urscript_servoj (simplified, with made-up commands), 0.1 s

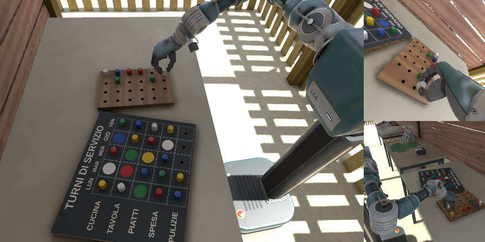R joints 29 87 -42 118 56 -51 44, 476 -358 81, -1 0 -100, 100 -5 -1, 13, tips 15 32 124, 24 61 126, 7 60 125, -10 42 56, -22 41 51. Torso joints 658. Base. Camera 574 315 715, -16 -55 -82, -98 18 7
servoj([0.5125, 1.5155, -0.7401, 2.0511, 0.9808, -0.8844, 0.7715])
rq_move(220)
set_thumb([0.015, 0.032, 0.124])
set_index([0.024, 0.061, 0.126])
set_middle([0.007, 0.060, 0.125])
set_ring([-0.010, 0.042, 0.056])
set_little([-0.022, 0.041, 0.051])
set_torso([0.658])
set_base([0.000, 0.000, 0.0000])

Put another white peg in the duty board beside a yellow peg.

servoj([0.5744, 1.4844, -0.6893, 2.1132, 1.0325, -1.0040, 0.7404])
rq_move(255)
set_thumb([0.016, 0.042, 0.121])
set_index([0.023, 0.055, 0.123])
set_middle([0.006, 0.056, 0.123])
set_ring([-0.010, 0.044, 0.055])
set_little([-0.021, 0.041, 0.051])
